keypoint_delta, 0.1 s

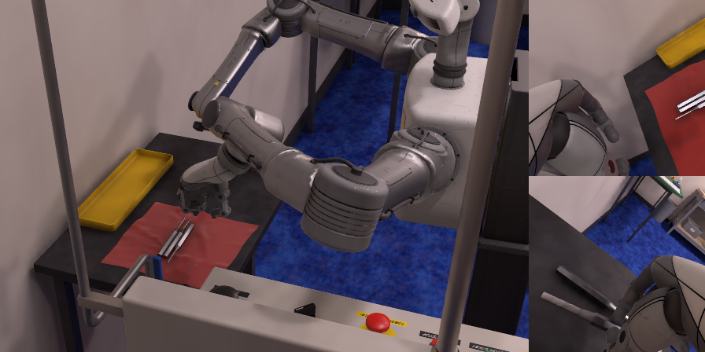R -54 1029 1657, 0 100 0, 32 0 95, 0, tips 18 40 123, 19 61 124, 7 47 72, -11 45 64. L -111 853 1196, 0 100 0, 98 0 -19, 10, tips 17 -32 122, 18 -70 124, 7 -47 80, -11 -43 71. Base. Camera 1067, 0 54 84, 100 -1 0

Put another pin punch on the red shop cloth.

R500493499500499501500499501t501510496i502491496m500501498r500500499 L500500500t500500500i500500500m500500499r500500499 B500500500
